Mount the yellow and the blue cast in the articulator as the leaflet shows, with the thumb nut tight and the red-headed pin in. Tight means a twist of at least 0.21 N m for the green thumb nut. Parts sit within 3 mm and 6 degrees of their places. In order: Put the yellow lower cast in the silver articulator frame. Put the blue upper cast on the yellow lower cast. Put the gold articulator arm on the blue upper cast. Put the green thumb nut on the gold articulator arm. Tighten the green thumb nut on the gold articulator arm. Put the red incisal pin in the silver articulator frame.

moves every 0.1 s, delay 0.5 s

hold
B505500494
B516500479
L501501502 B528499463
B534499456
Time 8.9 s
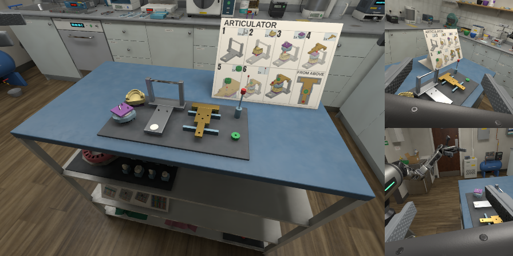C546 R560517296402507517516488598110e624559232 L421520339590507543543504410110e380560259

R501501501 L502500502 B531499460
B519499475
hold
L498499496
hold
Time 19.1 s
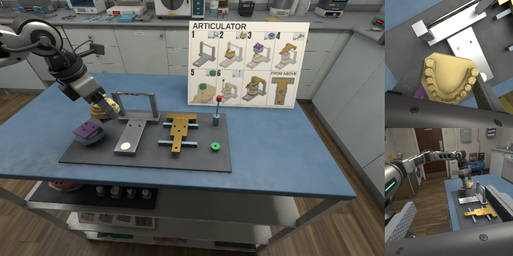C546 R560517296402507517516488598110e624558232 L440576348517597519574500433071e383524282

L512509502500481500500e510498512
L511510502500482500500e512498513
L510510502501484500500
L508510501500488500500
L506509501500492500500
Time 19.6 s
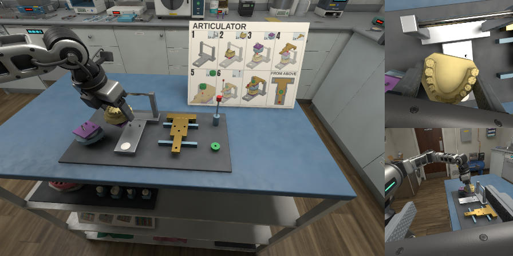C546 R560517296402507517516488598110e624558232 L448582349509597524594500466071e388525289

L503506500500496500500
L501502500
hold
hold
hold
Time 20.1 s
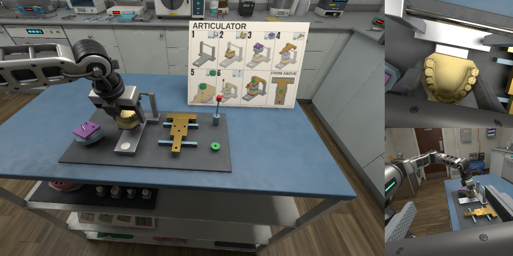C546 R560517296402507517516488598110e624558232 L453588350502597526600500492071e393525294

L500500499500499500500
L500502499
L500504500
L500505500
L500505500
L500505500
L500505500
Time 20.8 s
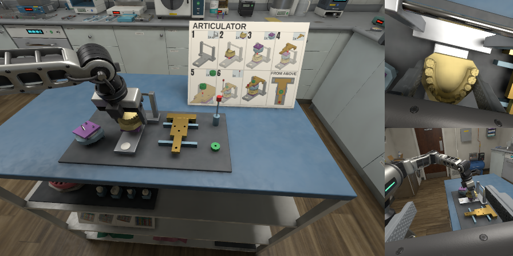C546 R560517296402507517516488598110e624558232 L453589350501597526600500494071e394526294

L500505500
L500503500
hold
hold
L500500500
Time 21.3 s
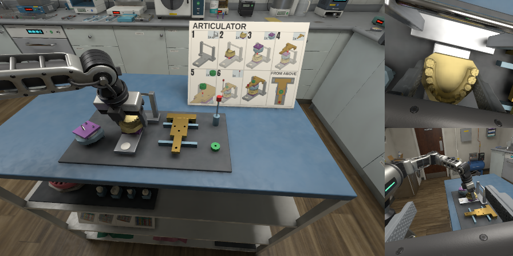C546 R560517296402507517516488598110e624558232 L453591350501597526600500493071e394527295

hold
hold
hold
L500500500500500500514
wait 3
L500497499501501500500
L500486496504504500500
L497474491507506499500
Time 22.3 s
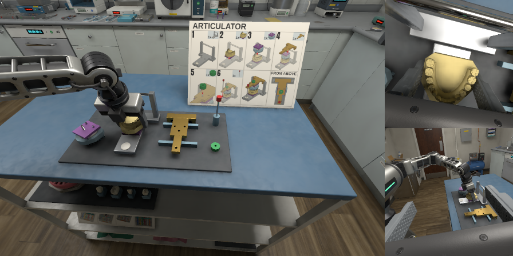C546 R560517296402507517516488598110e624558232 L453592350502597526600500493085e394527295

L490468485510508498500
L480469481512510498505
L470477482512511498500
L462487486512511497500
L457497491512511496500
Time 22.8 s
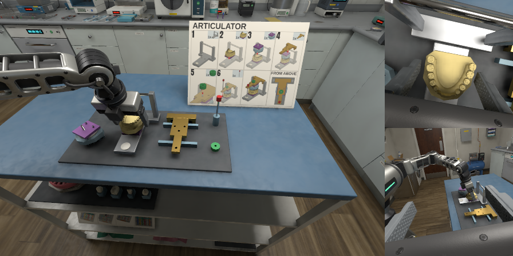C546 R560517296402507517516488598110e624558232 L453586348504595531599500488085e390526291

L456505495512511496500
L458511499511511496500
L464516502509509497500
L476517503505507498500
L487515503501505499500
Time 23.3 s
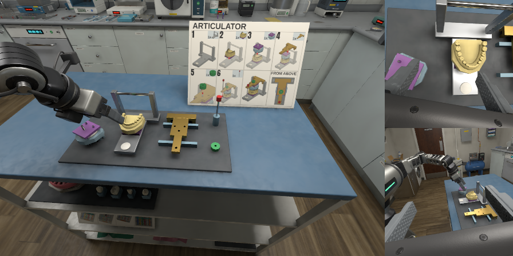C546 R560517296402507517516488598110e624558232 L438576340515586549596500471090e377527270

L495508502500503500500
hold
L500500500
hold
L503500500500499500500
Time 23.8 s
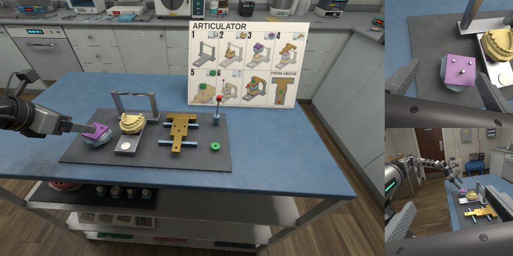C546 R560517296402507517516488598110e624558232 L420583340530576557589500454090e371530246

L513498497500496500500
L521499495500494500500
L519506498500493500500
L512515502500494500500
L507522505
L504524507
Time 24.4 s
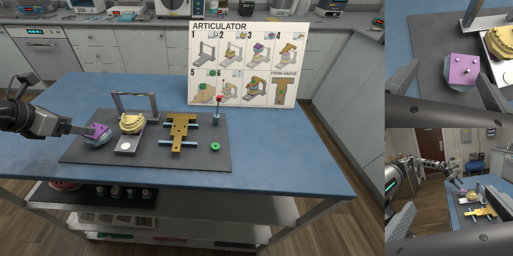C546 R560517296402507517516488598110e624558232 L420584340529577557589500455090e371530246

L502521507
L502515505
L501509502
L500504501
hold
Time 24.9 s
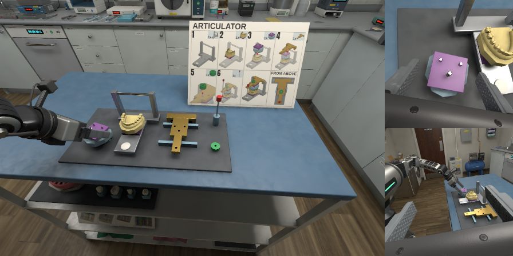C546 R560517296402507517516488598110e624558232 L428591341524577560593500463090e372530254

L500500500
L500500500500500500460
L500500500500500500460
L500500500500500500460
L500500500500500500490
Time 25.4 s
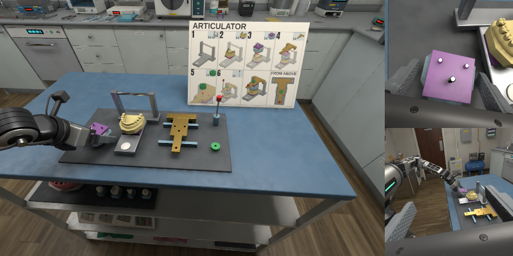C546 R560517296402507517516488598110e624558232 L428597343524576560593500463090e372531257

L500500500500500500490
L500500500500500500490
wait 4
L499483499500497500500
L499466499500494500500
L505455500500492500500
L514453503500491500500
Re500500500 L527460508500490500500e507492530
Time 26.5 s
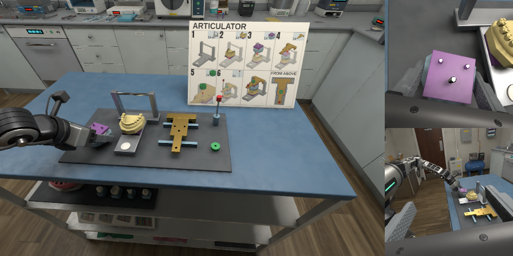C546 R560517296402507517516488598110e624558232 L428597343524576560593500463071e372531257

L538472513500490500500
L543486517500490501500
L543499516500491500500
L532508512501493500500
L518514507501495500500
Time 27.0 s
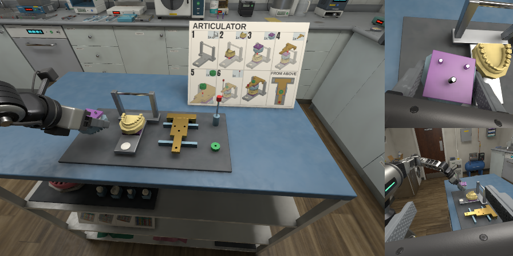C546 R560517296402507517516488598110e624558232 L431579343517577562596500474071e372529256

L507510503500497499500
hold
hold
hold
L501500500
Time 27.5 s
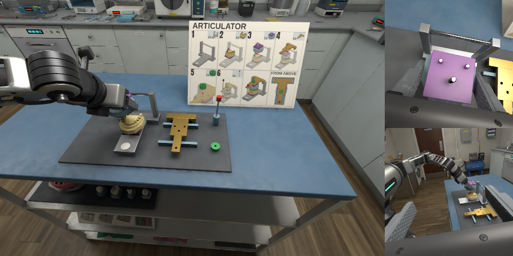C546 R560517296402507517516488598110e624558232 L452575350505577564600501492071e385526285

L501501500
L500503500
L500505500
L500506500
L500505500
L500505500
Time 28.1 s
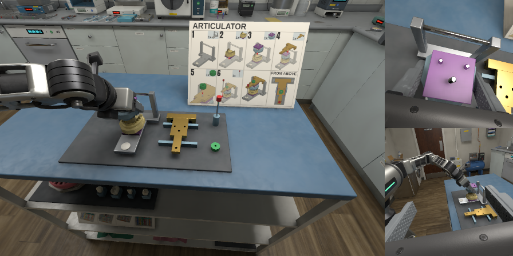C546 R560517296402507517516488598110e624558232 L453577351505577564600500493071e386527285

hold
hold
L500501499
hold
L500501499500500500513
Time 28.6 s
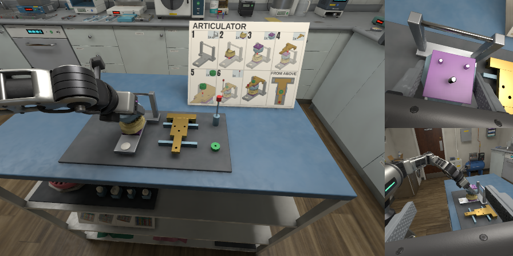C546 R560517296402507517516488598110e624558232 L453579351505577564600500493071e386528286

hold
L500501500
hold
L500497500
L500488497
L502478492e498490497
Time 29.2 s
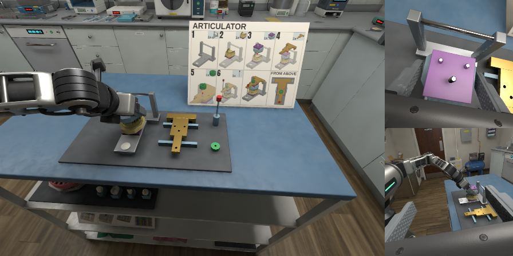C546 R560517296402507517516488598110e624558232 L453580351504576564600500493084e386528286

L507469486e500486499
L514467482e504485504
L524473480e511486513
L534484482500500500485e521489524
L541499487501500500500e533493533
L545512494503500500500e538499536
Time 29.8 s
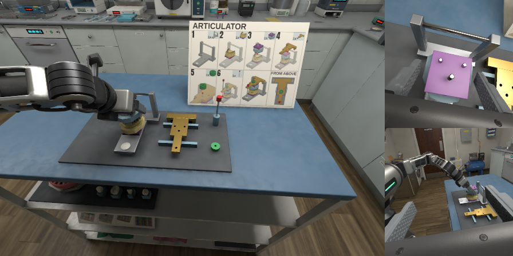C546 R560517296402507517516488598110e624559231 L454574348505576564600500493084e385525285

L544521502503500500500
L541526509503500500500
L535529515503500500500
L527530518503500499500
L516525516503500499500
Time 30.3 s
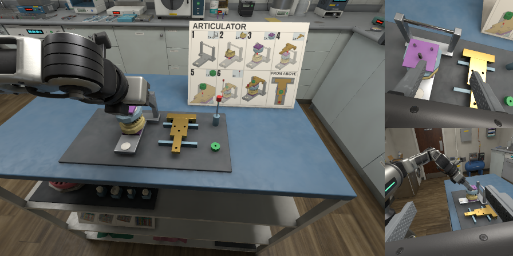C546 R560517296402507517516488598110e624559232 L471565340505575566600500493069e399520298

L507518511
L502509506501501500500
hold
L499500500
hold
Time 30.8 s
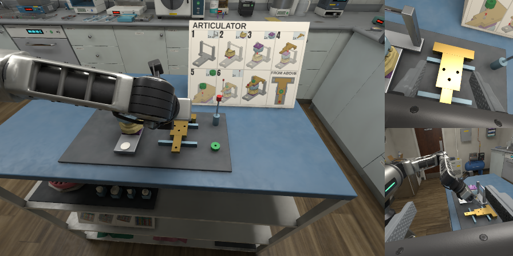C546 R560516296402507517516488598110e624558232 L489578345504572569600500494069e415527309

L499504501
L499514505e500505500
L500522507e503508501
L501522507e503509501
L500517505
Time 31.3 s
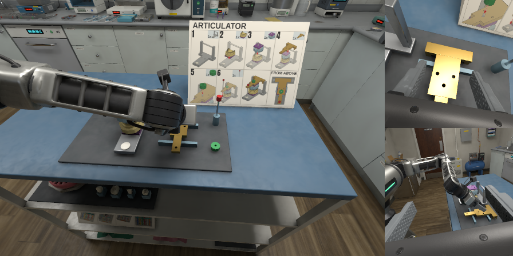C546 R560516296402507517516488598110e624558232 L491583348505571571600500493069e417530310

L500509504
hold
hold
L500500500500500500460
L500500500500500500460
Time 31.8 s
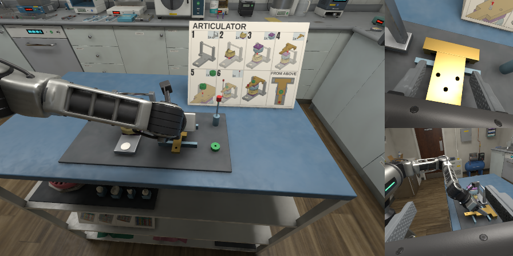C546 R560517296402507517516488598110e624559232 L490593351505571571600500493069e418534310

L500500500500500500460
L500500500500500500490
L500500500500500500490
L500500500500500500490
hold
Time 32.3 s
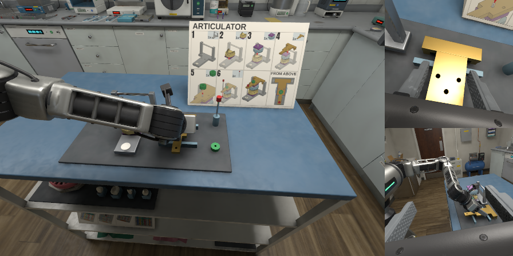C546 R560517296402507517516488598110e624559232 L491594352505571571600500493051e418535310

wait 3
L500486495
L500471489
L498460484
L494456480e491475496
L486454481e485473492
L478456486e476476486
L469462495e467482479
L462468504e461488473
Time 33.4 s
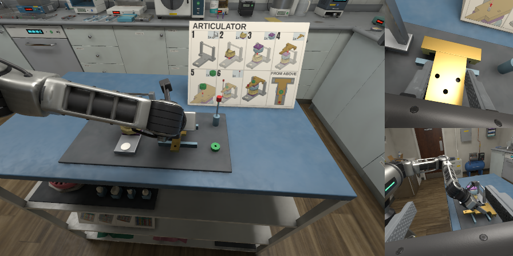C546 R560517296402507517516488598110e624559231 L490586348505571570600500493051e417530310

L457477512e460495469
L455486518e462501467
L456496523e468505469
L460503524
L471509518
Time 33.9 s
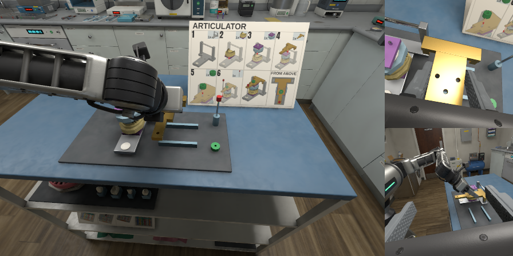C546 R560517296402507517516488598110e624558232 L481565341505571570600500493051e406520304

L483511511
L492508505
hold
hold
hold
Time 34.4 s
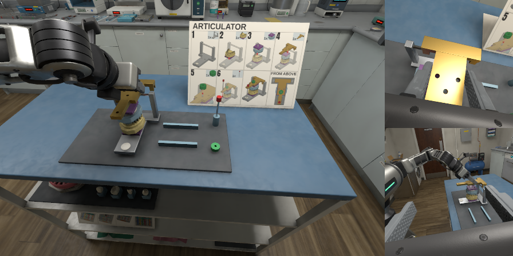C546 R560517296402507517516488598110e624559232 L458560351505571570600500493051e388521287

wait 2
L501500499
L502501499501500500500
L502503499
L501504500
L500505500
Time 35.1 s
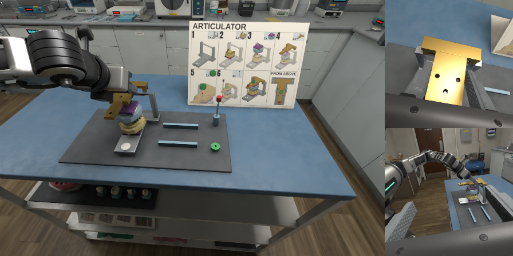C546 R560517296402507517516488598110e624559232 L453563354505571571600500493051e385523285

L500505499
L500505499
L500505500
L500506500
L500505500
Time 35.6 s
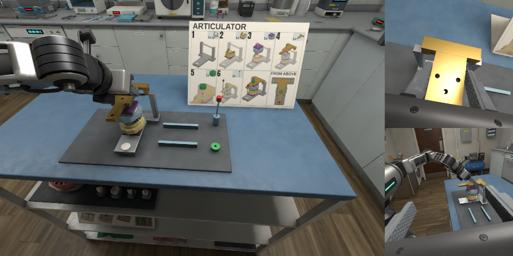C546 R560517296402507517516488598110e624559232 L454565354505570571600500493051e386524285

L500504500
L500504499
hold
hold
hold
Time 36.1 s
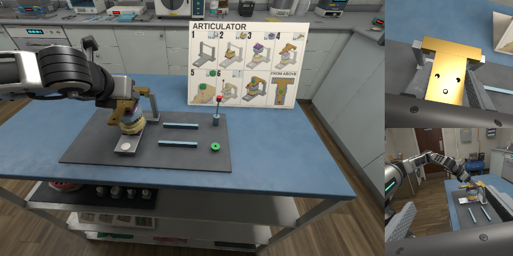C546 R560517296402507517516488598110e624559232 L454568354505570571600500493051e386525285

L500502500498500501500
L499502500497500502500
L499502501497500502500
L499505500
L499507500
hold
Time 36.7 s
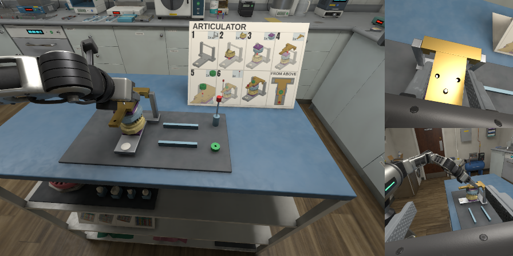C546 R560517296402507517516488598110e624559232 L454569354505569572600499493051e385526285

L499506501498500502500
hold
L500500501500500500500
L499500501499500501500
hold
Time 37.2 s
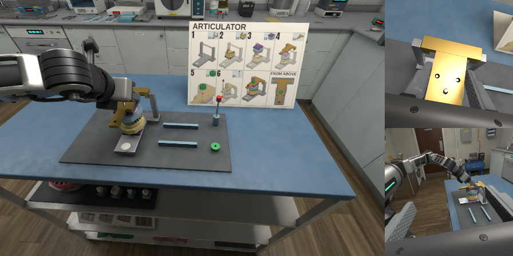C546 R560517296402507517516488598110e624559232 L454569354505570571600500493051e385526286

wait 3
L499501501
L499502501499500501500
L499503501
hold
L499504501
hold
hold
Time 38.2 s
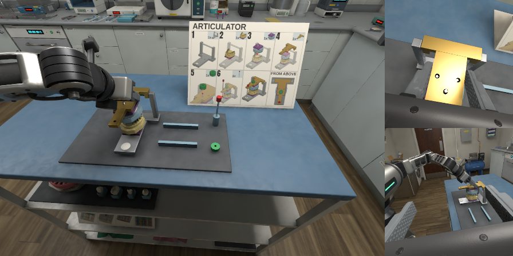C546 R560517296402507517516488598110e624559232 L454569354505571570600500493051e386525286

hold
L500504501
L500504501499499502500
L500504500
L499504500
L499504500499500501500
hold
L500504500
L499504499
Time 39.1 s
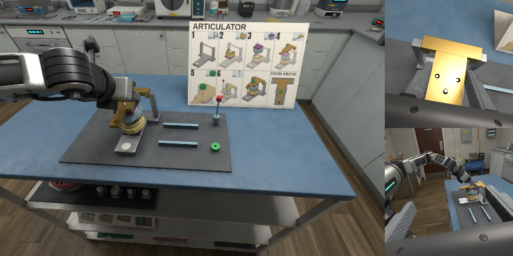C546 R560517296402507517516488598110e624559232 L454569354504571570600501493051e386526286

L498504500
hold
L497504500
L497504501
L498504502499500501500
hold
L499502500
L499503499
L499504499499500501500
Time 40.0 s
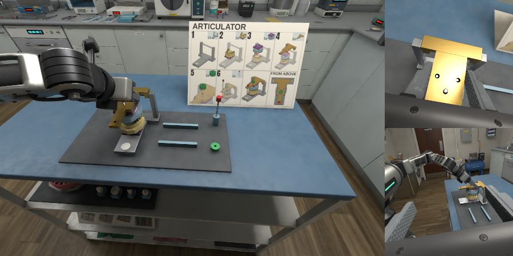C546 R560517296402507517516488598110e624559232 L453569354505571570600500493051e385526285

hold
L499504500
hold
L500504499
hold
L499504499
L499504498
hold
L498504499
L498504500
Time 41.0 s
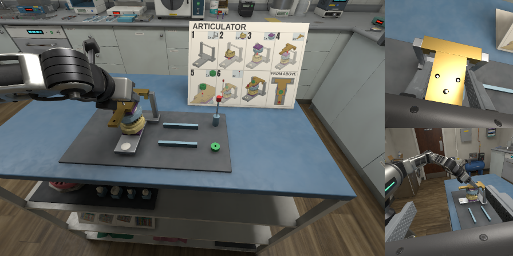C546 R560517296402507517516488598110e624559232 L453569354504571570600501493051e386526286

hold
L498503501
hold
L499504502
L500504502
L500504501
L501504501
L502503501
hold
L502504500
L502504499
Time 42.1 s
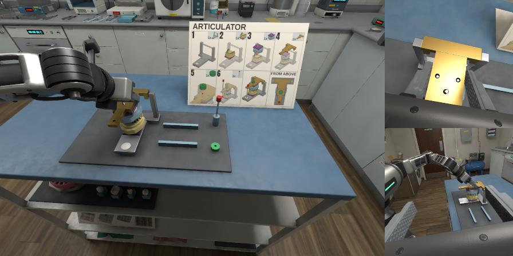C546 R560517296402507517516488598110e624559232 L453569355504572570600501493051e386526286

hold
L500503498
hold
L498503498
hold
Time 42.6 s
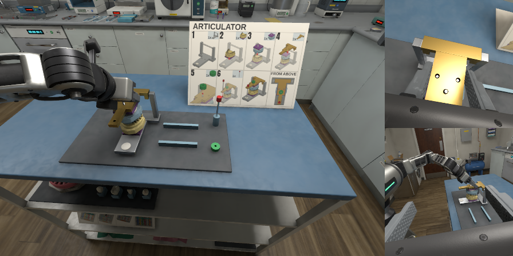C546 R560517296402507517516488598110e624559232 L453569355504572570600501493051e386526286

L497504498
L496504499
L495503499
L495504499
L495504500
L495504501
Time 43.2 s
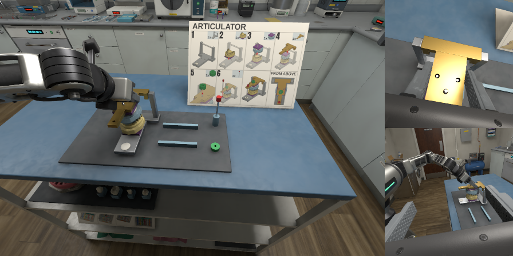C546 R560517296402507517516488598110e624559232 L453569354504572570600501493051e386526285

L495504502
L495504503
L494504504
L495504504
L496504505
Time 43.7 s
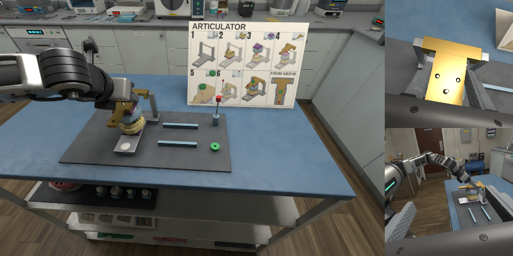C546 R560517296402507517516488598110e624559232 L453569354505572570600501492051e385526285

L497504504
L498504503500500501500
L499504502500501501500
L500503501
L500503500
L500503499499499501500
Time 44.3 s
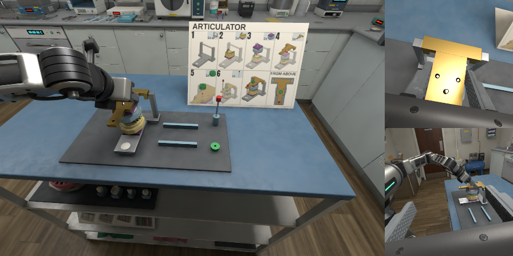C546 R560517296402507517516488598110e624559232 L453569355505572569600501492051e385526286

L500503498499497501500
L500504498499496501500
L499504499
L500503499
hold
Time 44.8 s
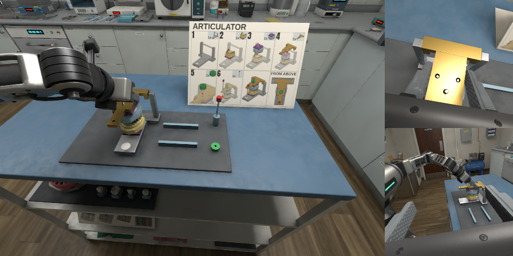C546 R560517296402507517516488598110e624559232 L453569354505572570600501492051e386526285

L500504498
L501503498
L502503497
hold
L502504496499498500500
L503503495
L503503494
L503503493
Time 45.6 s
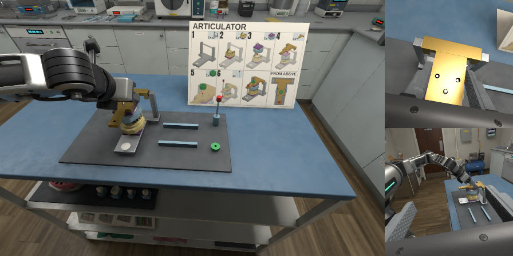C546 R560517296402507517516488598110e624559232 L453569354503571570600502494051e386526286

L500499499500500500500
hold
hold
hold
hold
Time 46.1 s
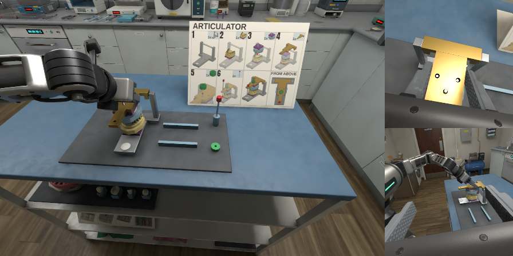C546 R560517296402507517516488598110e624559231 L454569354502571571600503495051e387526286

L501500499500500500521
hold
hold
hold
L500498500
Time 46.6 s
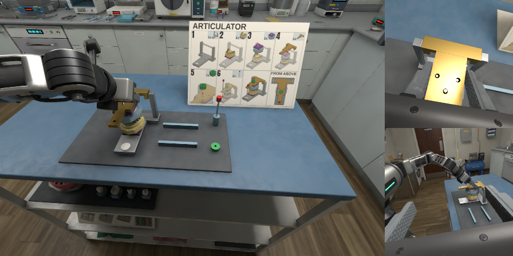C546 R560517296402507517516488598110e624559231 L453569354502571570600503495051e386526286

L502490496496499500500
L507483490493497500500
L519482485490495500500
L532487481487494499500
L542498481485493499500
L548507482484492499472e547489536
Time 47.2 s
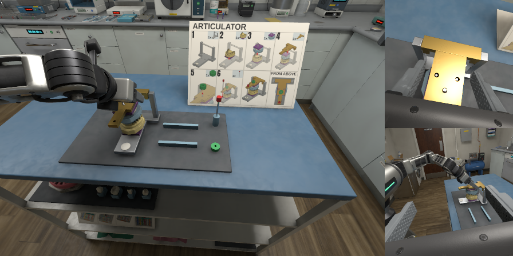C546 R560517296402507517516488598110e624559232 L454569354502571570600503495072e386526286

L550514483483491499500
L550517484483491498500
L550520485484492497500
L549522486484492496500
L549523487484492496500
